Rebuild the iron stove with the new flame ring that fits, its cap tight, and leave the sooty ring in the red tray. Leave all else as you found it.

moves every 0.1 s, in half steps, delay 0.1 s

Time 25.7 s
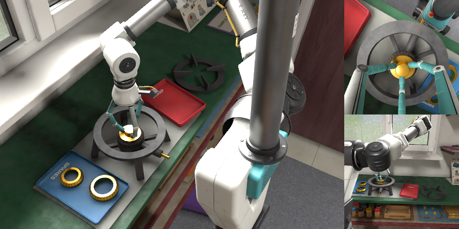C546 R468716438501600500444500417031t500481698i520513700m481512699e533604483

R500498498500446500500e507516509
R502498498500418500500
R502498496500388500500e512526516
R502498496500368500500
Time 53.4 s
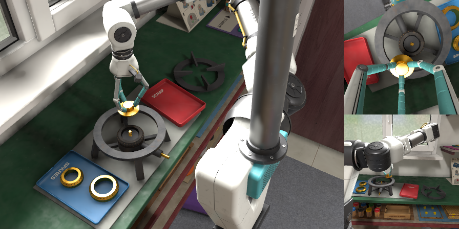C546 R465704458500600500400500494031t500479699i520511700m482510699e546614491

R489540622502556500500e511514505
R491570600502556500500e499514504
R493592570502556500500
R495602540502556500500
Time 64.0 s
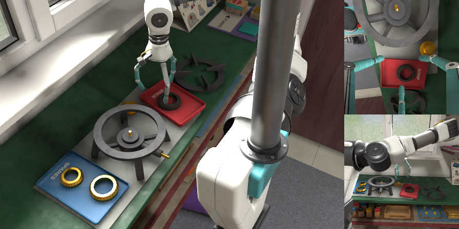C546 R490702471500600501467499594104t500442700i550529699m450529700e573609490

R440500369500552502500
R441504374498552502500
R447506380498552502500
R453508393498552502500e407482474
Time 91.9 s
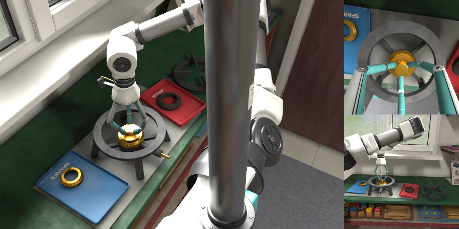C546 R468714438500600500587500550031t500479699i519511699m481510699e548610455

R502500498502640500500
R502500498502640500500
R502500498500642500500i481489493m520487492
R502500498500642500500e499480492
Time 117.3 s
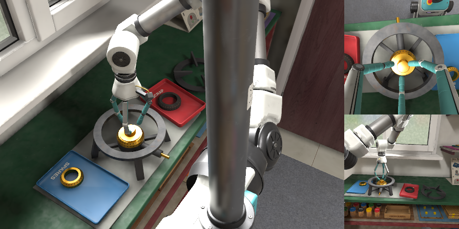C546 R469710440500600500410500457047t500469698i526514699m475515699e541586443

R568478601t500483501i515510500m484509500e599538515
R574486612502496498500t500482500i515509500m485509500e599546515
R578492617t500483500i515509500m485509500
R580494619502496498500t500486500i513508500m487507500
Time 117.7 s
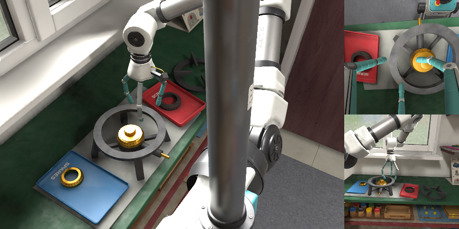C546 R478706454499600500410499456087t500449700i543525699m457525699e556591445

R580496619t500493500i508505500
R580498617
R580500617500498498500
R578500619500496498500
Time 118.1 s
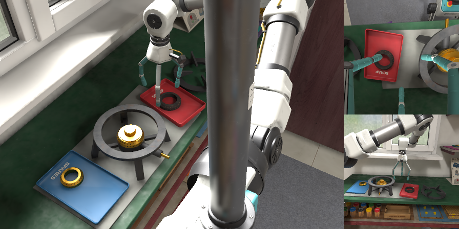C546 R493705477500600500411500455115t500436699i555532699m445532699e569599446

R578500619
R580500619
R580502619502498498500
R580504619
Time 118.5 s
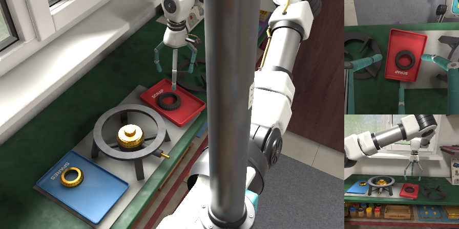C546 R506706497500600499412499453115t500436699i555532699m445532699e575605447

R580508617502496500500
R580514617
R578520615504496501500
R575532610
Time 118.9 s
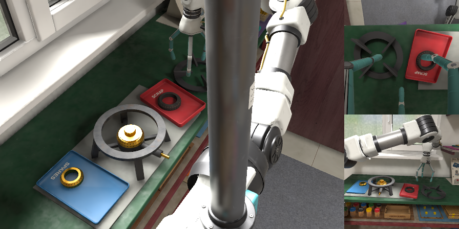C546 R519707517500600499412499452115t500436699i555532699m445532699e575612450

R566542599
R553558575502498498500
R536566549502496498500
R519566525
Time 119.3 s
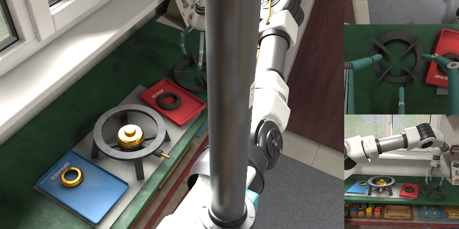C546 R529715533500600499413500450115t500436699i555532699m445532699e569619454

R509556509
R504536499502498500500
hold
hold
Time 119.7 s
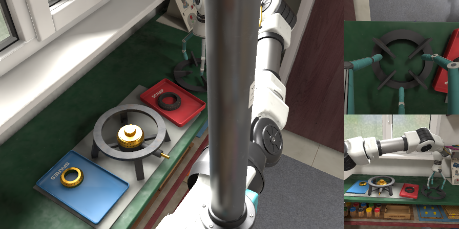C546 R531723536500600500414500449115t500436699i555532699m445532699e566624456

hold
hold
R501522494t500496500i504502500m496502500
R501544494
R501562494
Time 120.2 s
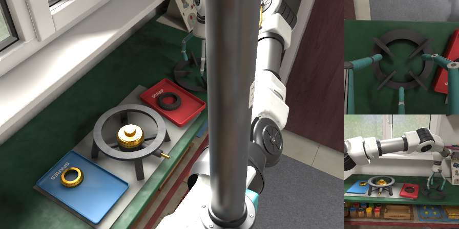C546 R531724536500600500414500449117t500435699i556533699m444532699e566624456

R501566496
R501560496
R501546496
R503528494
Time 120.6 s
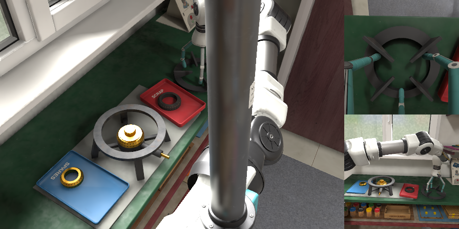C546 R530733536500600500414500449123t500432699i559534699m441534699e564628458

hold
hold
R501504494500502500500m500501500
hold
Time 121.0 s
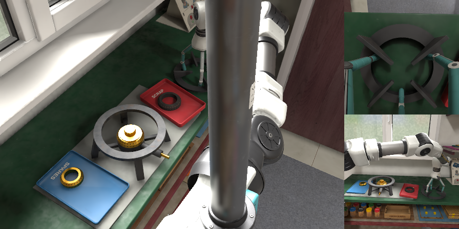C546 R530738536500600500414500449123t500432699i558534699m441534699e563630458

hold
hold
Rt500495500i505504500m495503500
R501506494t500490500i511508500m488507500
Rt500488500i515510500m484510500
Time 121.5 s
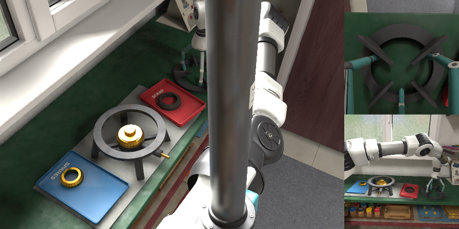C546 R530738536500600500414500449124t500431699i559533699m441534699e563630458

Rt500489500i514509500m484510500
Rt500488499i515510498m482512498
Rt500486498i517511497m480513496
R503510494t500484497i518512496m478514495
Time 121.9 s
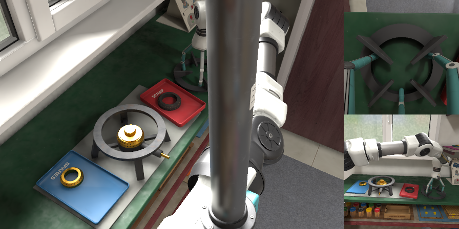C546 R530737536499600500414499449130t500428701i563535702m440534702e563630458

Rt500483496i519513495m476515494
R503508494t500477495i524516493m471518492
R503506494t500469494i531521491m463523489
R503504494t500464493i539525488m456527486
R503502494t500462492i541526487m455528485
R505500495t500462490i542528485m454529483
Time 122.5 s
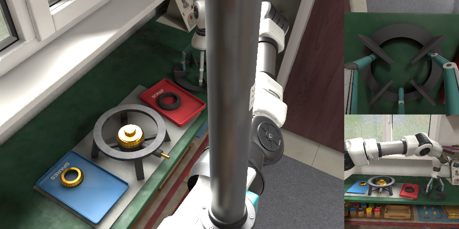C546 R530737536499600500414499449131t500426704i563535705m439534705e563630458

R505496495t500460487i543529482m452531480
R505490495t500458485i546530479m450533478
R503484494t500457484i549532476m448534475
R503480494i552533474m446536472
